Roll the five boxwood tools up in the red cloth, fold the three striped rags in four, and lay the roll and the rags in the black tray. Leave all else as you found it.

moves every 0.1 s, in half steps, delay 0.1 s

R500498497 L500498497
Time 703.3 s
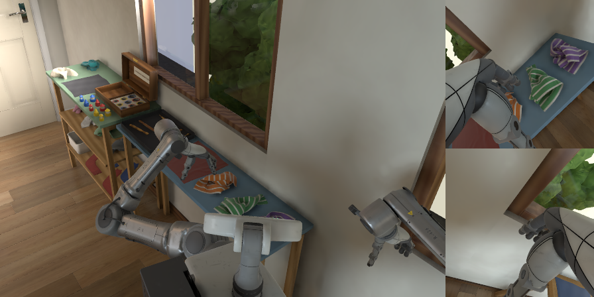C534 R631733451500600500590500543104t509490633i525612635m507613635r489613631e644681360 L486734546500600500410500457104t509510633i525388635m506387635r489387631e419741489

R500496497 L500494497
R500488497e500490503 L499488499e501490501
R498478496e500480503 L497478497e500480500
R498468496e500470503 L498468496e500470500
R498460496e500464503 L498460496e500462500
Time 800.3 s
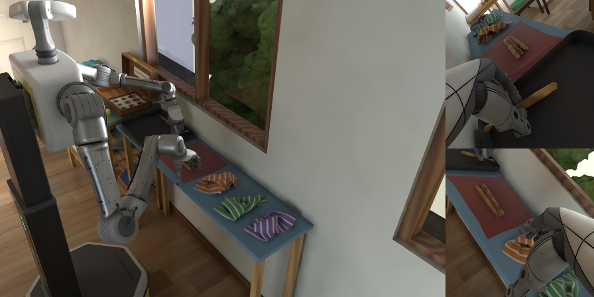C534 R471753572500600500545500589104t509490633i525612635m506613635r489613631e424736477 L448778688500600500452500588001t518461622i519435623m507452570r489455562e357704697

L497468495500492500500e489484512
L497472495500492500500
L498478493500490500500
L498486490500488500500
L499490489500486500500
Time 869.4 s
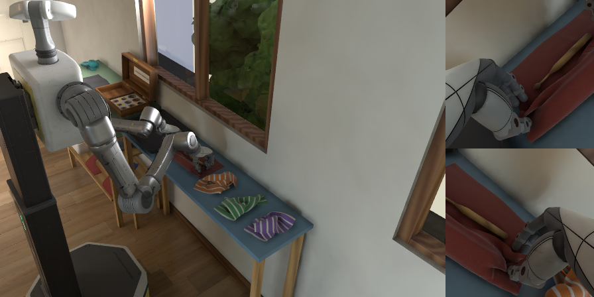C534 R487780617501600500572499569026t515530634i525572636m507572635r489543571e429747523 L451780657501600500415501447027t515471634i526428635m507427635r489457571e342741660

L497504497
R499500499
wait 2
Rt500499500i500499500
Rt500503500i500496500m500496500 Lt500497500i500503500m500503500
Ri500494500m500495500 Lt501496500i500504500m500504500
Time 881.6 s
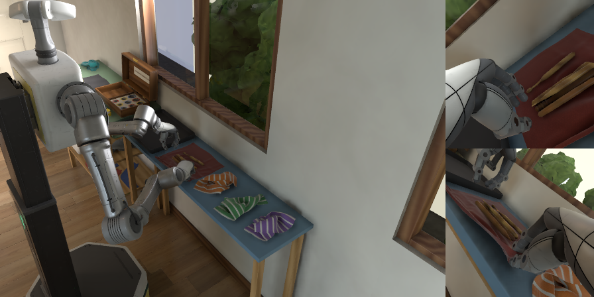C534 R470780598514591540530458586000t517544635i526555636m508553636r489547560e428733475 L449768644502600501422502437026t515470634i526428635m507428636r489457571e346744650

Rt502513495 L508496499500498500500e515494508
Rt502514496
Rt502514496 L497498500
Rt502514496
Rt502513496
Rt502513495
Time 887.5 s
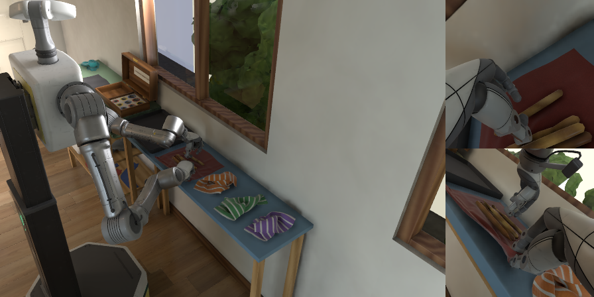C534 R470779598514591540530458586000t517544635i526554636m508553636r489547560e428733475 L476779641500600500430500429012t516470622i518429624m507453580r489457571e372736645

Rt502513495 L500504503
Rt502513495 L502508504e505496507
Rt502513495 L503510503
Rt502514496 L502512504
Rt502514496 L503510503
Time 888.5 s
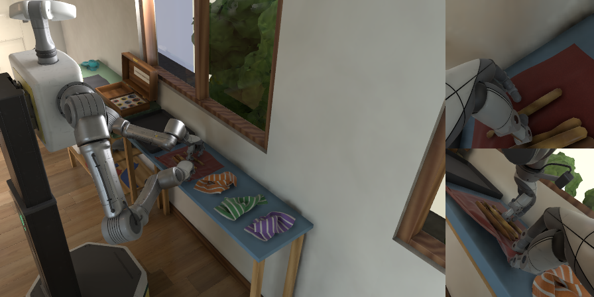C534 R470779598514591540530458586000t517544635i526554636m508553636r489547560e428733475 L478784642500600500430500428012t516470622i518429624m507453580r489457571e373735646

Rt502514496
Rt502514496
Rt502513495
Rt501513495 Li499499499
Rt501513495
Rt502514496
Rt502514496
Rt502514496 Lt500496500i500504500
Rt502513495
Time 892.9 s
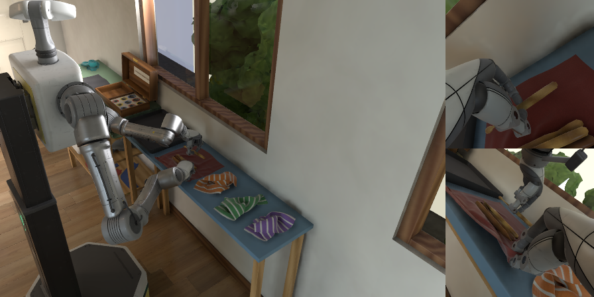C534 R470779598514591540530458586000t517543635i526554635m507552636r489547560e428733475 L476775641503600503429504430001t518461623i519436624m507452569r489454562e371736647

Rt502514496 L496494499
Rt502514496
Rt502513495
Rt502513495
Rt502513495 L496498499
Rt502514496 L493498496501500499500
Rt502514496 L490498494503502497500e495502506
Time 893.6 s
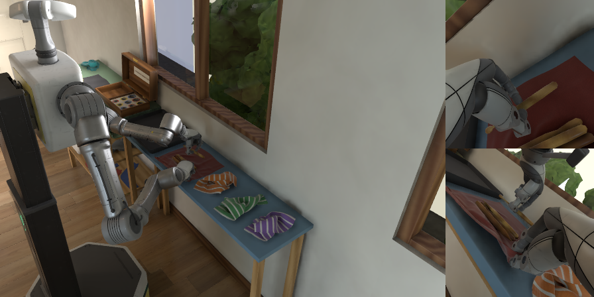C534 R470779598514591540530458586000t517544635i526554635m507552636r489547560e428733475 L476774641504600504428505431001t518461623i519436624m507452569r489454562e371736647

Rt502514496 L484498488503504497500e488504508
Rt502513495 L479500484504504496500
Rt502513495 L475500483505504494500
Rt502513495 L473500482505504494500
Rt502514496 L472500480505504494500
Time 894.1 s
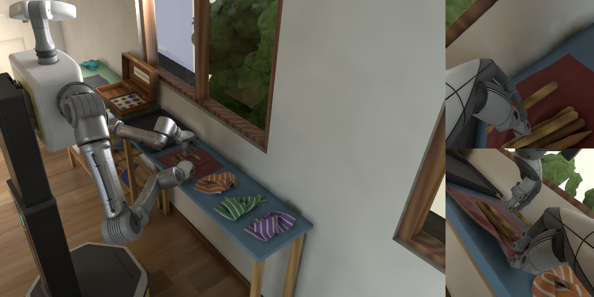C534 R470779598514591540530458586000t517544635i526554635m507552636r489547560e428733475 L472774637508599507426511433001t518461623i519436623m507452569r489454562e367738648

Rt502514496 L472500480505504494500
Rt502514496 L472500480505504494500
Rt502513496 L476500484504504493500
Rt502513495 L481500486
Rt502513495 L485502490503502497500
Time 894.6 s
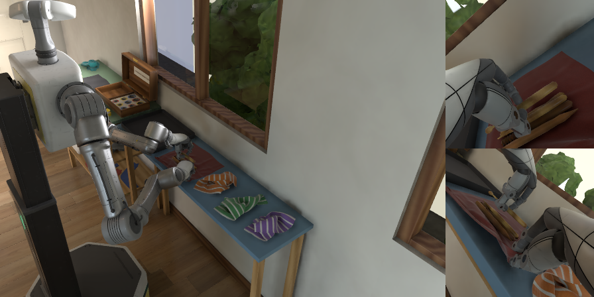C534 R470779598514591540530458586000t517544635i526554636m507552636r489547560e428733475 L466774633514598511425518437001t518461623i519436623m507452569r489454562e359741647

Rt502513495 L490504494
Rt502514496 L491508495501500499500
Rt502514496 L491510495e496500502
Rt502514496 L491512495501500499500
Rt502513496 L491512498
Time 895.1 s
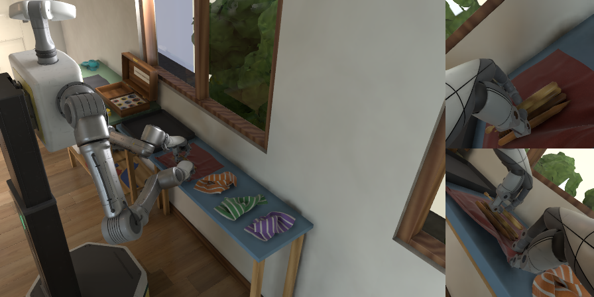C534 R470779598514591540530458586000t517544635i526554636m507552636r489547560e428733475 L464776631515598513425520437001t518461623i519436623m507452569r489454562e357742646

Rt502513495 L493512499
Rt502513495 L496508499
Rt502513495 L496504499
Rt502514496
Rt502514496 L497500500
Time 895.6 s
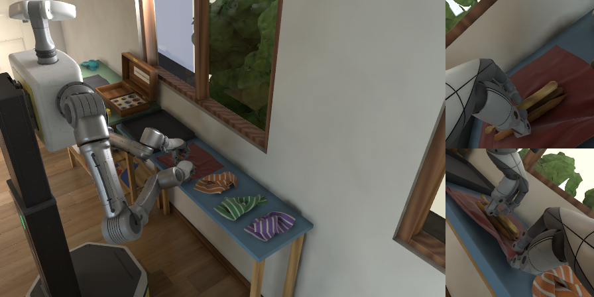C534 R470779598514591540530458586000t517543635i526554635m507552636r489547560e428733475 L463779630516598513425520437001t518461623i519436623m507452569r489454562e356743646

Rt502514496
Rt502513496
Rt502513495 Lt500497499i500503499
Rt502513495 Lt500499500i500501500
Rt502513495 Lt500501500i500499500
Rt502514496
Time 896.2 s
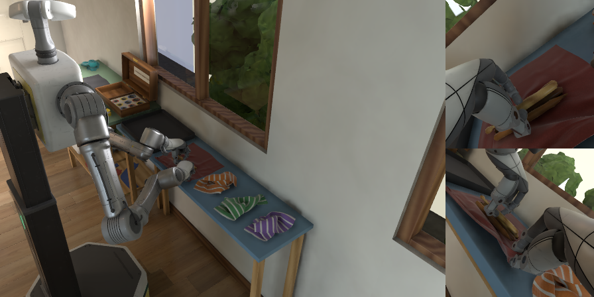C534 R470779598514591540530458586000t517544635i526554635m507552636r489547560e428733475 L463779630516598513425520437002t518462623i519436624m507452569r489454562e356743646

Rt502514496 Lt500501500i500499500
Rt502514496 Lt499504500i499497500m500501503r500501503
Rt502513496 Lt499506500i499495500m500500506r500501505
Rt502513495 Lm500501508r500502507
Rt502513495 Li500498500m500500507
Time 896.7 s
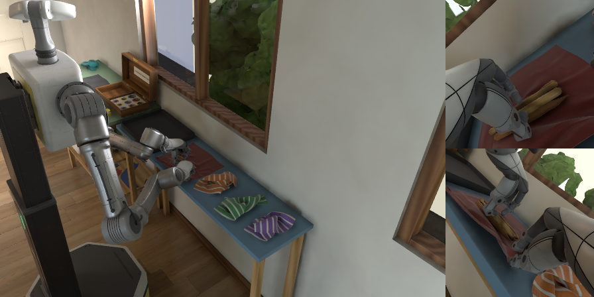C534 R470779598514591540530458586000t517544635i526554636m507552636r489547560e428733475 L463779630516598513425520437008t517467623i518431624m507453574r489455566e356743646

Rt502513495 Lm500500502r500501504
Rt502514496 Lm500500502
Rt502514496 Lm500500502
Rt502514496
Rt502513496
Rt502513495
Rt502513495
Rt502513495
Rt502514496
Rt502514496
Rt502514496 L497496500
Rt502513496 L497490500
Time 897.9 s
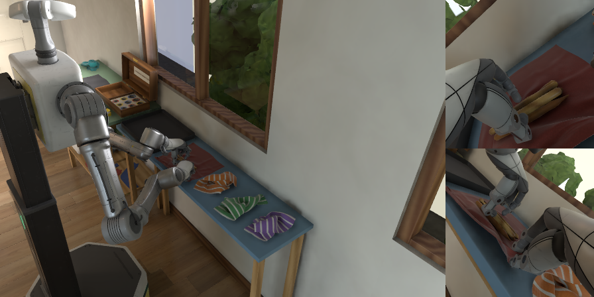C534 R470779598514591540530458586000t517544635i526554636m507552636r489547560e428733475 L463779630516598513425520437010t517468623i518430624m507453580r489456571e356743646

Rt502513495 L497484500497502503500
Rt502513495 L496478502496504504500
Rt502513495 L495474503495504506500
Rt502514496 L495474503495504506500
Rt502514496 L490478505495504506500
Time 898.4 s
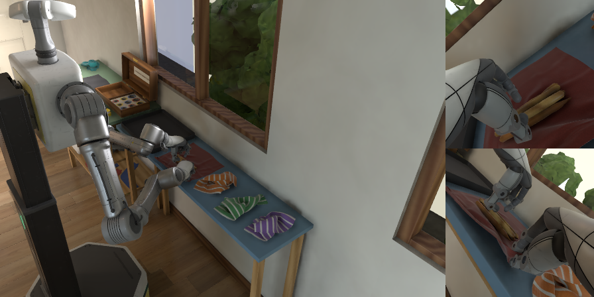C534 R470779598514591540530458586000t517543635i526554635m507552636r489547560e428733475 L462775630513599510423517438010t517468623i518430624m507453580r489456571e356742647

Rt502514496 L482482508496504504500
Rt502513496 L470482516498504506500e485496526
Rt502513495 L459484522496506507500
Rt502513495 L452486527496508507500
Rt502513495 L445488529495508506500
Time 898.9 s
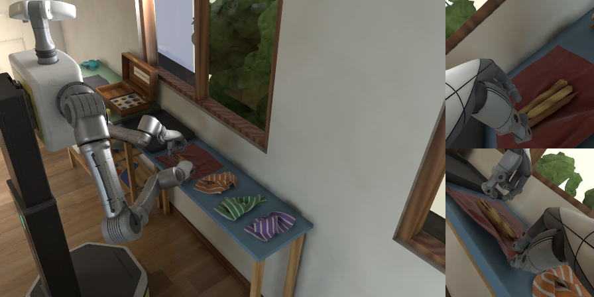C534 R470779598514591540530458586000t517544635i526554636m507552636r489547560e428733475 L456771633508599506420510441010t517468623i518430624m507453580r489456571e353742652

Rt502514496 L445488529496506504500
Rt502514496 L446490527496506504500
Rt502514496 L455490524498506506500e465492530
Rt502513496 L466494518e475492526
Rt502513495 L479496511499502501500
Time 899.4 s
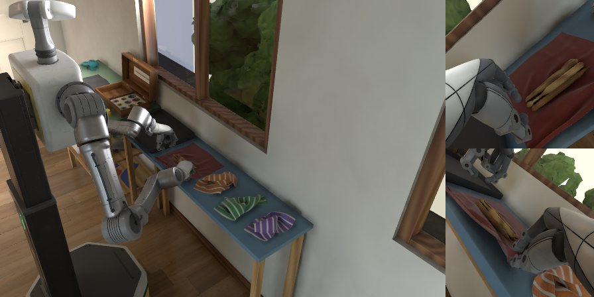C534 R470779598514591540530458586000t517544635i526554636m507552636r489547560e428733475 L443768640504600502416505446010t517468623i518430624m507453580r489456571e341741660

Rt502513495
Rt502513495
Rt502514496
Rt502514496
Rt502514496 Li500499501m500500501
Rt502513496 Lt499506505i499491507m499498507
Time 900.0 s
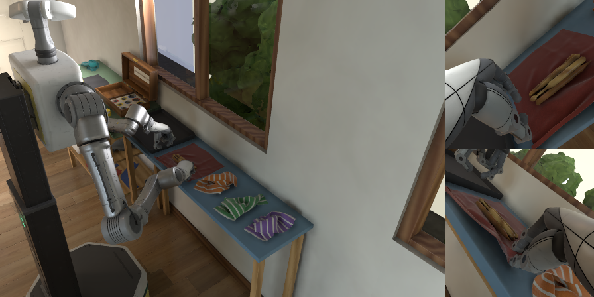C534 R470779598514591540530458586000t517544635i526554636m507552636r489547560e428733475 L441768641503600502415504447010t517468623i518430624m507453580r489456571e339740661

Rt502513495 Lt496520511i499477512m498488533
Rt502513495 Lt493534511i503466510m498459551
Rt502513495 Lt494534504i506470503m500445544
Rt502514496 Li507486500m502448521
Rt502514496 Lt499510498i505494499m502474503
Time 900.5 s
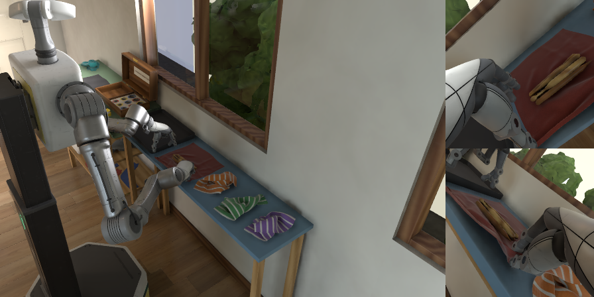C534 R470779598514591540530458586000t517543635i526554635m507552636r489547560e428733475 L441768641503600502415504447088t510504634i522392636m505408635r489456571e339740661

Rt502514496 Lm501487499
Rt502513496 Li501497499
Rt502513495 Lt501494501i501501500m500504500
Rt502513495 Lt501490501i501504500m500510500
Rt502513495 L494500500t502489500i500507499m500512500
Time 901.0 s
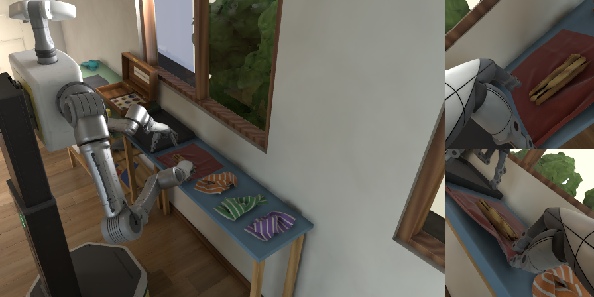C534 R470779598514591540530458586000t517544635i526554636m507552636r489547560e428733475 L441768641503600502415504447098t509506634i525392636m507391635r489456571e339740662

Rt502514496 Lt502490500i500505499m500511500
Rt502514496 L492502501t501491500m500511500
Rt502514496 L490502499t502491500i500504499m500511500
Rt502513496 L490502499t502490500i500507499m500511500
Rt502513495 L490502499499500501500t502490500i500510500m500511500
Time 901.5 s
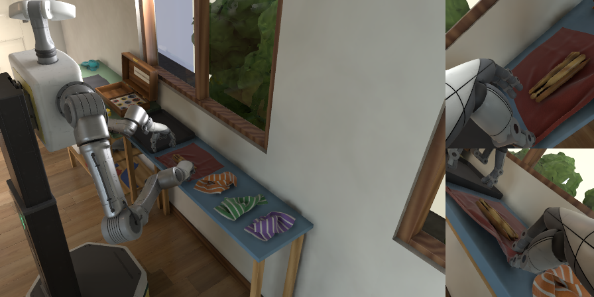C534 R470779598514591540530458586000t517544635i526554636m507552636r489547560e428733475 L439768641503600502415504447068t512490634i525402636m507410635r489456571e337741661

Rt502513495 L489504498t502490500i500510500m500511500
Rt502513495 L487504499t502491500i500511500m500511500
Rt502514496 L487504499t501491500i500511500m500506500
Rt502514496 L487506499t501491500i500511500m500505500
Rt502514496 L489506498t500498500i500511500m500504500
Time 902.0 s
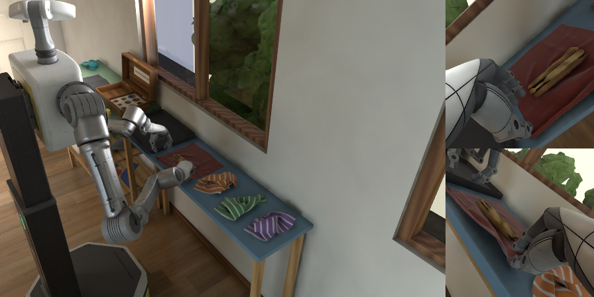C534 R470779598514591540530458586000t517544635i526554635m507552636r489547560e428733475 L437770641503600501415503447038t514476634i525419635m507425635r489456571e335741661

Rt502513496 L490506499500500503500t500497500i500505500
Rt502513495 L490506499t500501500m501500500
Rt502513495 L490506499t500495499i500501499m500502499
Rt502513495 L490506499t500499500i500501500m500501500
Rt502514496 L490506499m499500500
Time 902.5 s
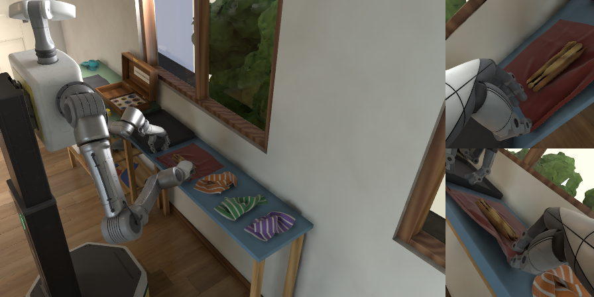C534 R470779598514591540530458586000t517544635i526554635m507552636r489547560e428733475 L435772641501600501415502447027t515471634i525427635m507429635r489456571e333741661

Rt502514496 L491508498t500497500i500502500m500501500r500500499
Rt502514496 L493508499t500500501i500501500m500499500r500500501
Rt502513496 L496510499t500498500i500501500m500501500
Rt502513495 L496512499t500501500m500499500
Rt502513495 L494514498
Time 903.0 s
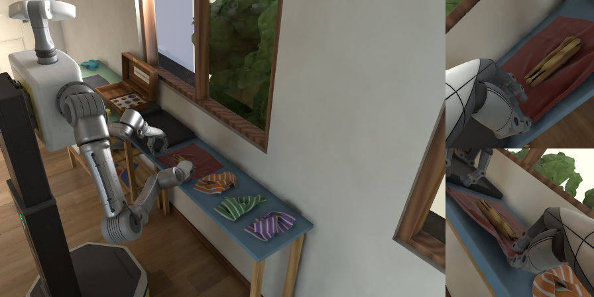C534 R470779598514591540530458586000t517544635i526554636m507552636r489547560e428733475 L433774640501600501415502447025t515470634i525428635m507429635r489456571e331742660

Rt502513495 L493516499
Rt502514496 L493518499
Rt502514496 L496518499
Rt502514496 L496516499
Rt502513496 L496512499
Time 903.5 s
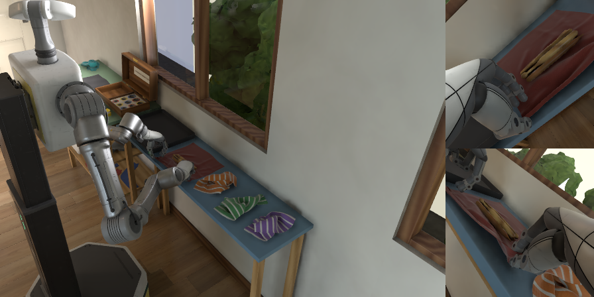C534 R470779598514591540530458586000t517544635i526554636m507552636r489547560e428733475 L432779640501600501415501447026t515471634i525428635m507428635r489456572e329742659

Rt502513495 L496510499
Rt502513495 L497506500
Rt502513495 L499504499
Rt502514496 Le502498507
Rt502514496
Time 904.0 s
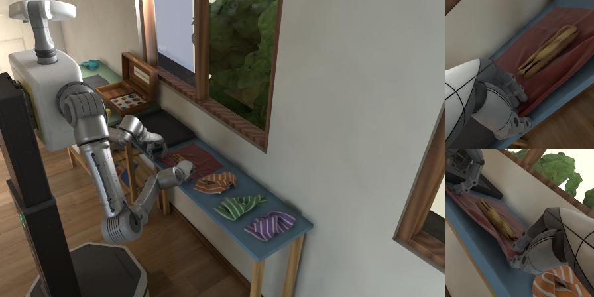C534 R470779598514591540530458586000t517543635i526554635m507552636r489547560e428733475 L432781640501600501415502447026t515471634i525428635m507428635r489456572e328743659

Rt502514496
Rt502513496
Rt502513495
Rt502513495
Rt502513495
Rt502514496 L499498499
Rt502514496
Rt502514496
Rt502513496
Rt502513495 Lt500499500i500501500m500501500
Rt502513495 Lt501495500i500505500m500504500
Rt502513495
Rt502514496 Lt501496500i500505500m500504500
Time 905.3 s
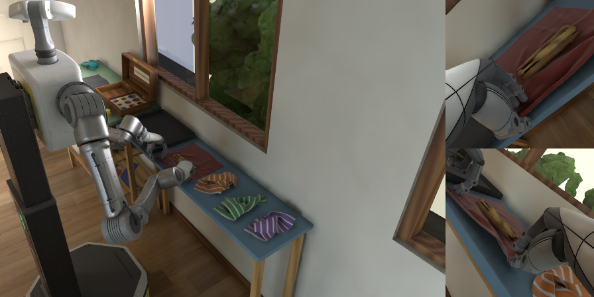C534 R470779598514591540530458586000t517544635i526554635m507552636r489547560e428733475 L432781640501600501415502447024t515469634i525430635m507429635r489456572e328743659

Rt502514496 Lt501496500i500505500m500504500
Rt502514496 Li500505500m500504500
Rt502513496 Lt501496500i500505500m500504500
Rt502513495 Lt501496500i500505500m500504500
Rt502513495 Li500505500m500504500
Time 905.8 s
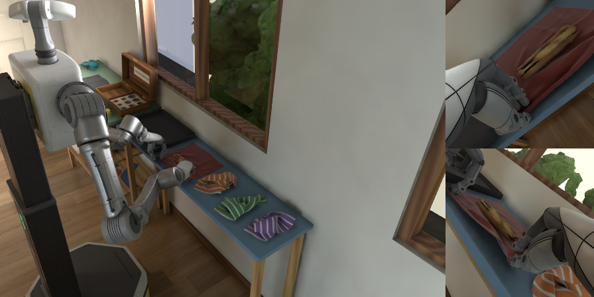C534 R470779598514591540530458586000t517544635i526554636m507552636r489547560e428733475 L432781640501600501415502447010t516463634i525438636m507436635r489456572e328743659

Rt502513495 Lt501496500i500506500m500504500
Rt502514496 Lt501496500i500506500m500504500
Rt502514496 Li500506499m500505500
Rt502514496 Lt501496500i500505498m500505500
Rt502513496 Lm500505500
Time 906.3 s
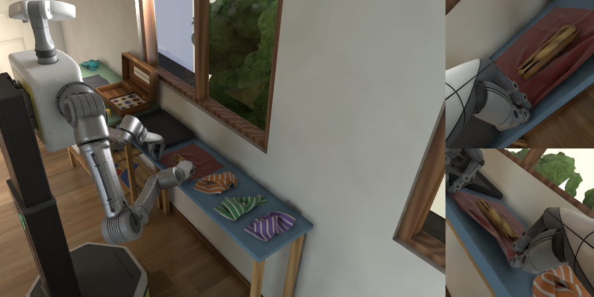C534 R470779598514591540530458586000t517544635i526554636m507552636r489547560e428733475 L432781640501600501415502447000t517457634i526446636m507442635r489456572e328743659

Rt502513495 Lt501495500m500505500
Rt502513495 Lt501495500
Rt502513495 Lt501494500i499502500
Rt502514496 Lt501495498i499501500m500503498
Rt502514496 Lt501490496i498505498m500505497r500500498
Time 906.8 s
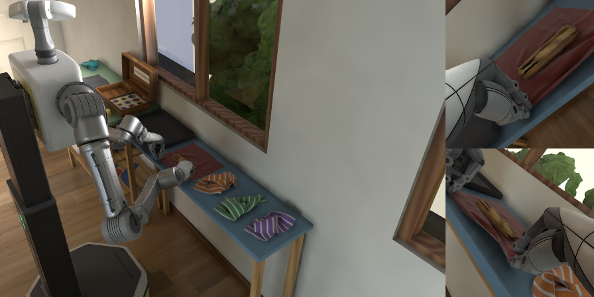C534 R470779598514591540530458586000t517543635i526554635m507552636r489547560e428733475 L432781640501600501415502447000t517456636i527446635m507447636r489456572e328743659

Rt502514496 Lt502486495i497507497m499506497r500500497
Rt502513496 Lt502486495i498505498r500500497
Rt502513495 Lt502486496r500500497
Rt502513495 Lt502486496r500500497
Rt502513495 Lt502486496r500500497
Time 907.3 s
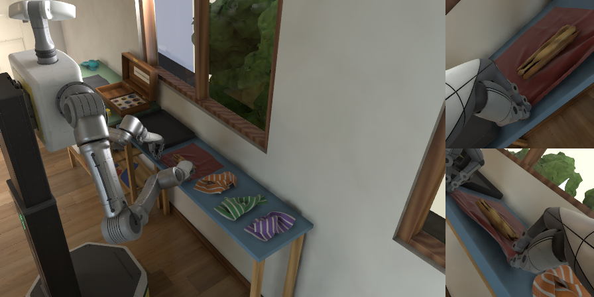C534 R470779598514591540530458586000t517544635i526554636m507552636r489547560e428733475 L432781640501600501415502447000t517456635i525448635m506450635r489456568e328743659

Rt502514496 Lt502486495r500500497
Rt502514496 Lt502486495r500499497
Rt502514496 Lt502486495r500499497
Rt502513496 Lt502486495r500499497
Rt502513495 Lt502486495
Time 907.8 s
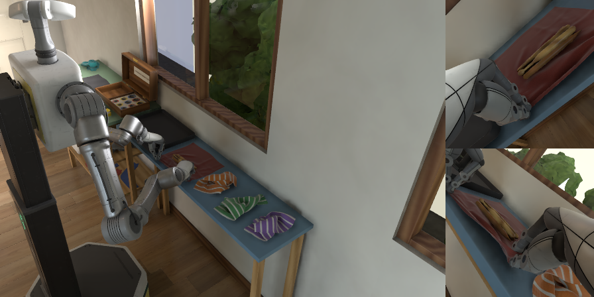C534 R470779598514591540530458586000t517544635i526554636m507552636r489547560e428733475 L432781640501600501415502447000t517456635i525448635m506450635r489455563e328743659

Rt502513495 Lt502486496r500499498
Rt502513495 Lt502486496
Rt502514496 Lt502486496r499499499
Rt502514496 Lt502486495
Rt502514496 Lt502486495
Rt502513496 Lt502486495
Rt502513495 Lt502486495
R499496501499502501500t502513495 L499496501t502486495
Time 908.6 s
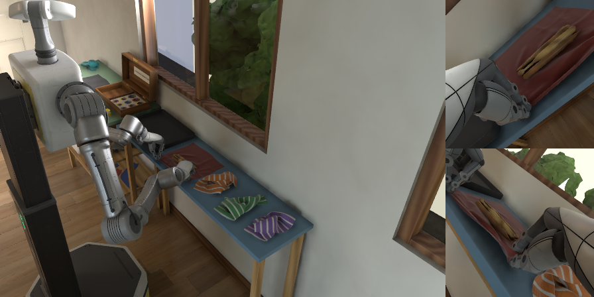C534 R470779598514591540530458586000t517544635i526554636m507552636r489547560e428733475 L432781640501600501415502447000t517456635i525448635m506450635r488454560e328743659

R499494501495504503500t502513495 L500492503t502486495
R500490503489506504500t502514496 L500488506499500501500t502486496
R499488504486508504500t502514496 L502484507497500503500t502486496
R500484506485512505500t502514496 L502482507496500504500t502486495
R502484507482514508500t502513496 L503480508496500504500t502486495
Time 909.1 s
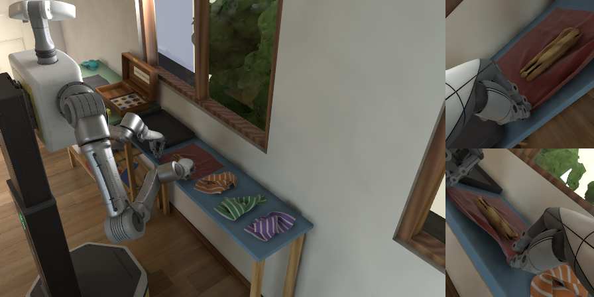C534 R470778599513594532535465587000t517544635i526554636m507552636r489547560e430733477 L433779641500600500415500447000t517456636i525448635m506450635r488454560e329742660

R502484507482514508500t502513495 L505480510498500506500t502486495
R503484508482512508500t502513495 L508480509498500506500t502486495
R506486508481514510500t501513495e535502533 L509484511496500507500t502486495
R508486509482514511500t502513496e538502539 L511486512496500507500t500498499i500498500m501496500r501501502
R511488515482514511500t502514496e538504544 L515486516496500507500r501502505
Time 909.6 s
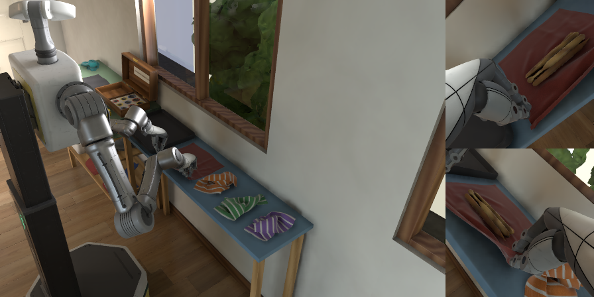C534 R471775600508599515549483586000t517544635i526554636m507552636r489547560e436734484 L435775643494600496415493447000t517456635i525448635m506450635r488454560e334741662

R512488516481514512500t502514496 L518486516495500509500r501502507
R514488515481514512500t502513496 L519486517493500507500r500501507
R514488515482514511500t501513495 L518488516493500507500t501495499r500501505
R511490512488510508500t501513495 L513490512496500507500
R506492508490506505500t501513496 L509492508t501496499
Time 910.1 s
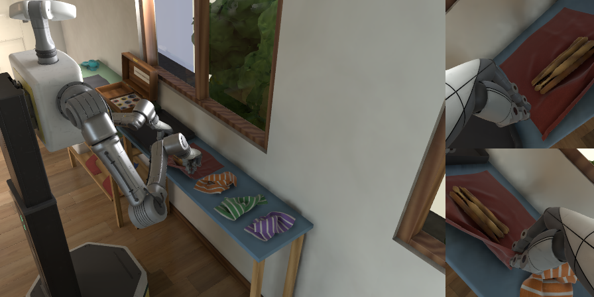C534 R475772603499600499560502580000t517544635i526555636m507552636r489547560e445735496 L439772648487599491416484448000t517457635i525447635m507446635r489456569e341738665

R503496503495504503500t501513496 L503496503499500501500i501498500r500500501
Rt501513496 Lt501497498i501498500
R497498500t501513496 L497498500
Rt501513496
Rt501513496 Lt501494499m500501500
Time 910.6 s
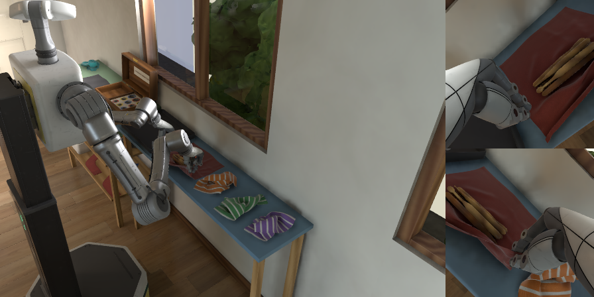C534 R475772604496600496562505579000t517544635i526555636m507552636r489547560e447735500 L440771648485598491416483448000t517457635i525447635m507446635r489457570e343738666

Rt501513495 Lt501494499i500499500r500500498
Rt501513495 Li500498500r500500497
Rt501513496 Lt501497499i501497500m499500500r500500498
Rt501513496 Lr500500501
Rt501513496
Rt501513496
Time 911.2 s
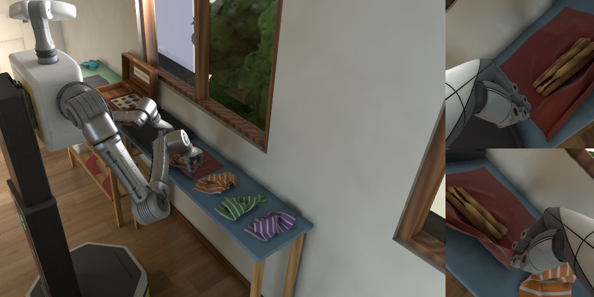C534 R475772604497600496561505579000t517544635i526555636m507552636r489547560e447735500 L440771648485598491416483448000t517457635i526447635m506446635r489457569e343738666

Rt501513496 Lm501500500
Rt501513496
Rt501513495
Rt501513495
Rt501513495
Rt501513496
Rt501513496
Rt502513496 Lt501498499i501496501
R499500499t501513496 L497500497501500499500t500503499i502492501m500495500r500500501
R497500497t501513496 L496500496t498511499i502484501m500487500
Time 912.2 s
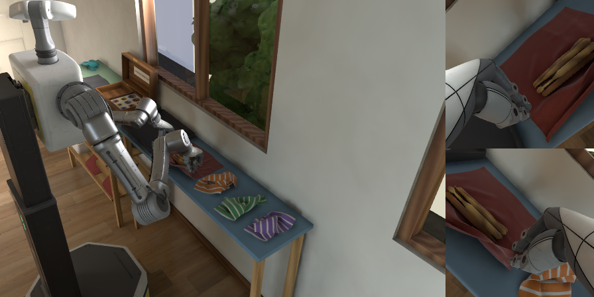C534 R475772604497600496562505579000t517544635i526554636m507552636r489547560e447735500 L440771648485598491416483448000t517457635i526447635m507446635r489456570e343738666

R496502496501500499500t501513496 L494500492503500497500t497516499i501481500m500482500r500500502
R493502496t501513496 L492500491502500494500t498513500i500484499r500500501
R493504496503500497500t501513496 L489504488505500491500i499491499
R493504496t501513496 L488504487505500491500e481504497
R491506495503500497500t501513495 L486506485505500491500e481504497
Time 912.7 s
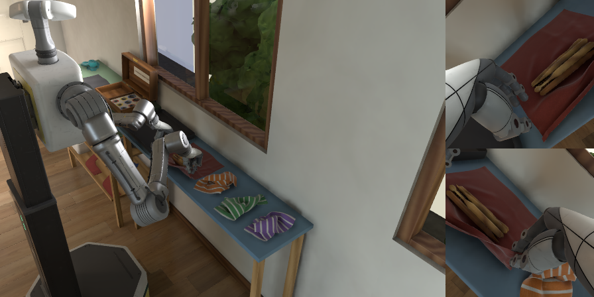C534 R474773603498600497562504579000t517544635i526555636m507552636r489547560e446736499 L439772647489599493416487447029t515473634i527427636m507428635r489457571e341739665

R491506495t501513495 L488506487505500491500
R491506495501500499500t501513495 L486508485505500491500t500499500i500501500
R491504495501500499500t501513496 L489506485505500491500
R491504495504500498500t502513496 L488506487504500493500
R494504495t502513496 L489508488504500493500t500499500
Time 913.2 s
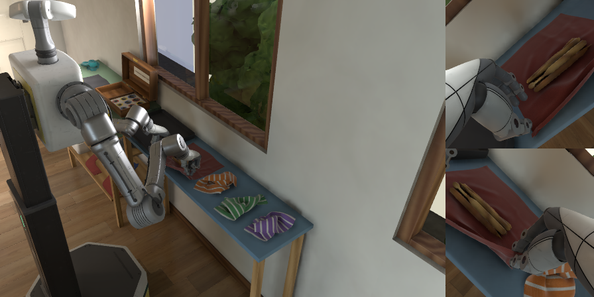C534 R473775602499600498562502579000t517544635i526554636m507552636r489547560e443736497 L437774643497600498415497447029t515473634i526426635m507427635r489457571e336740662

R496504496t502513496 L492508491
Rt502513496 L494508492503500497500
Rt501513496 L496510496
Rt501513496 L496512496
Rt501513496 L497512497
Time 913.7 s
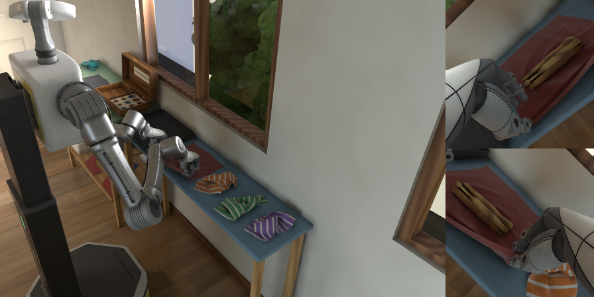C534 R472776601500600500562500579000t517544635i526554636m507552636r489547560e441737495 L435776641501600501415501447028t515472634i526427635m507427635r489457571e332742660

Rt501513496 L497514497
Rt501513496 L497514497
Rt501513495 L497516497
Rt501513495 L499514499
Rt501513495 L499512499
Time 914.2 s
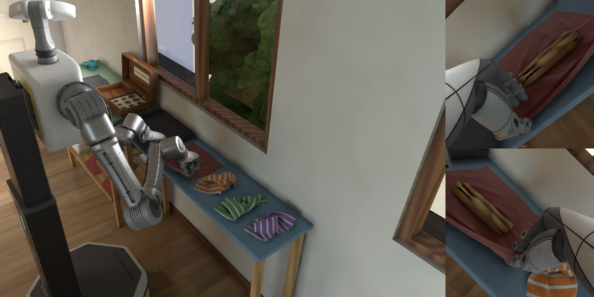C534 R472776601500600500562500579000t517544635i526555636m507552636r489547560e441737495 L435780640501600501415501447028t515472634i526427635m507427635r489457571e331742659

Rt501513496 L499508499
Rt502513496 L499506499
Rt502513496
Rt502513496 Li499500500
Rt502513496
